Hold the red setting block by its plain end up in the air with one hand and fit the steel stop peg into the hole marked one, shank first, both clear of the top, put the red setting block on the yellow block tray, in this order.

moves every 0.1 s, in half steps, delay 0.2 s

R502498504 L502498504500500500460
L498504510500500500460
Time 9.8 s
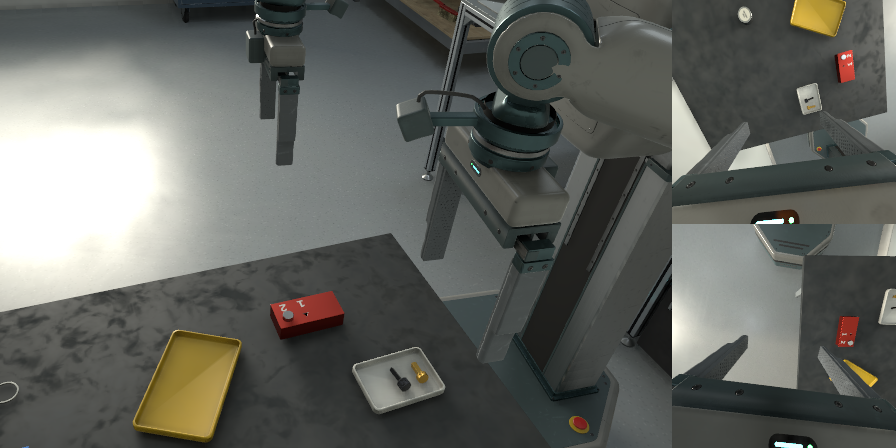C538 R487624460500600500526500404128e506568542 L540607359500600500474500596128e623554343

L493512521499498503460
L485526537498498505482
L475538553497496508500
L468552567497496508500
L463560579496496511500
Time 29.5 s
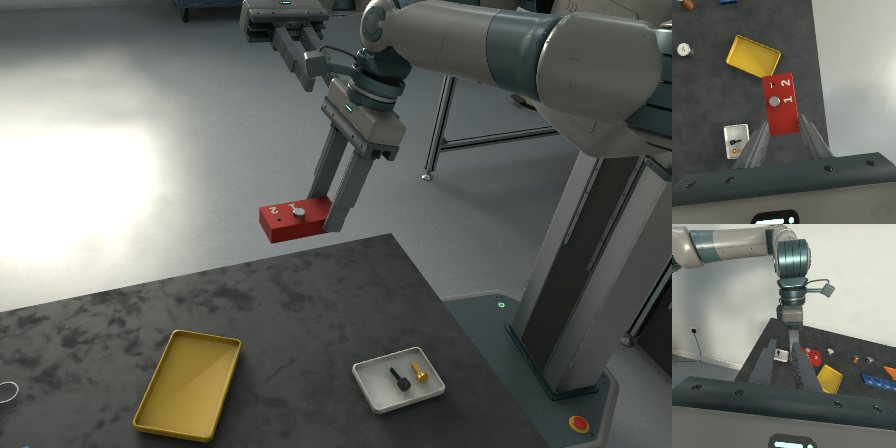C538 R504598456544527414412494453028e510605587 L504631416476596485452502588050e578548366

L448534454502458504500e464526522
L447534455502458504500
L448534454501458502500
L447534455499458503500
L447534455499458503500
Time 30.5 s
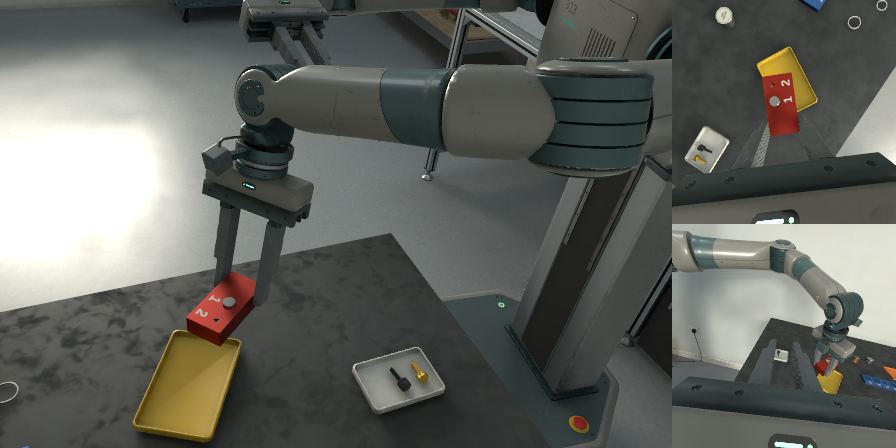C538 R504598456544527414412494453028e510605587 L479649395491597476407501538050e561562377

L457554463499464503500
L468568471499474503500
L481568485498484501500
L493556495
L500540500
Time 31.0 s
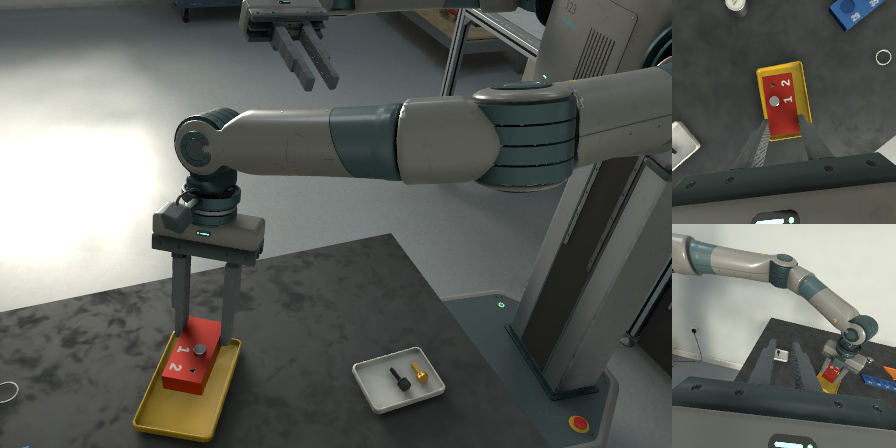C538 R504598456544527414412494453028e510605587 L470663387497597474401501513050e553575386

L503526501
L503512501
hold
hold
L503500501500502500510
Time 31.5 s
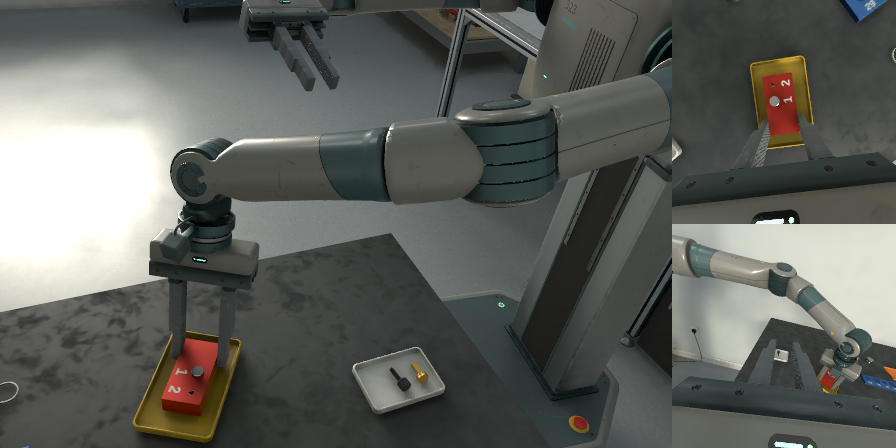C538 R504597456544527414412494453028e510605587 L469669386497596474401500512050e552579388

L503500501500500500509
hold
hold
L504496500
L504482500
L503464501
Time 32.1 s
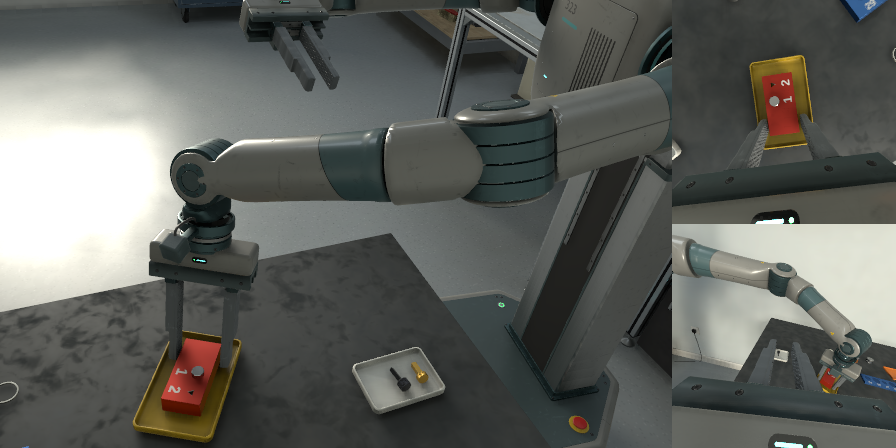C538 R504598456544527414412494453028e510605587 L469670387497596474401500512059e552579388

L503438505
L504420507
L504410512e501448506
L505410515
L503424516
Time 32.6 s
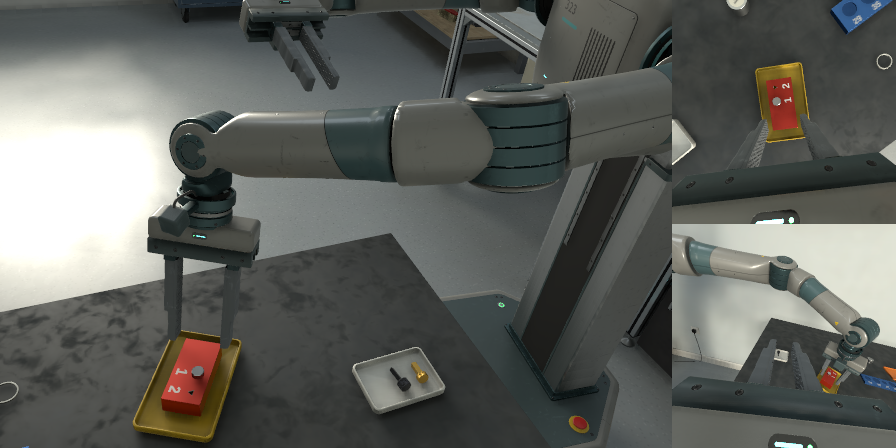C538 R504598456544527414412494453028e510605587 L470656388497596474401500512059e553571387

L504444513
L504468507
hold
hold
hold
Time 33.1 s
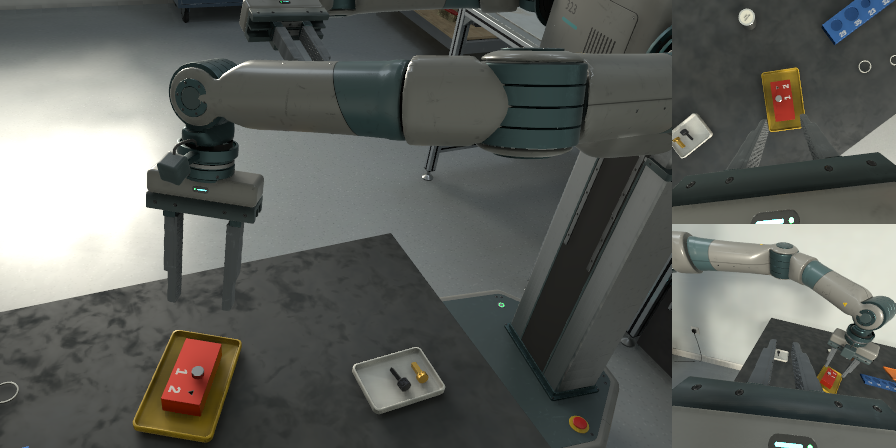C538 R504598456544527414412494453028e510605587 L470645390497596474401500512059e554564387

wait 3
L504498498
hold
hold
L503498501
hold
hold
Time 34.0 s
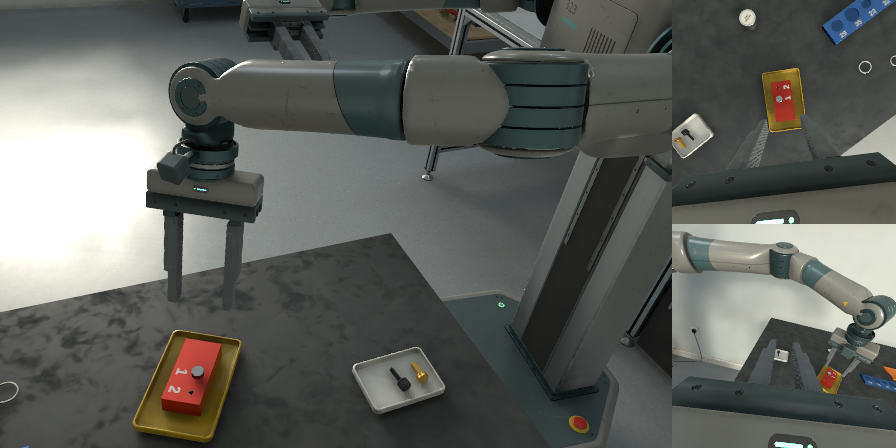C538 R504598456544527414412494453028e510605587 L470645390497596474401500512059e554564387

hold
hold
hold
hold
hold
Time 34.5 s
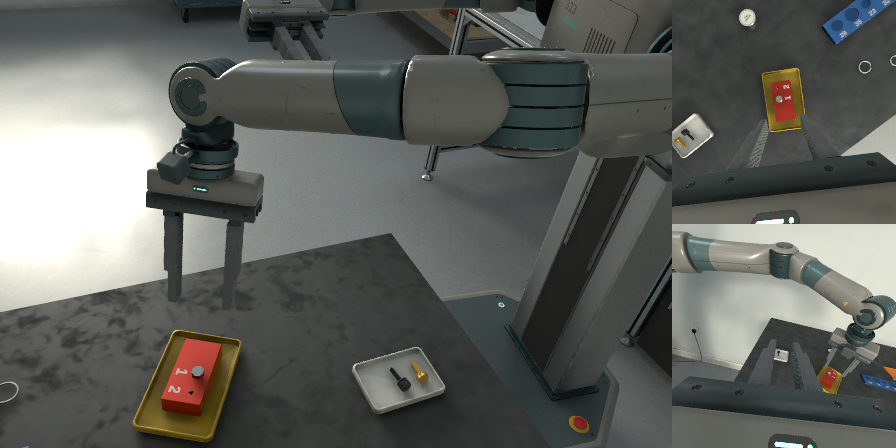C538 R504598456544527414412494453028e510605587 L470645390497596474401500512059e554564387

done
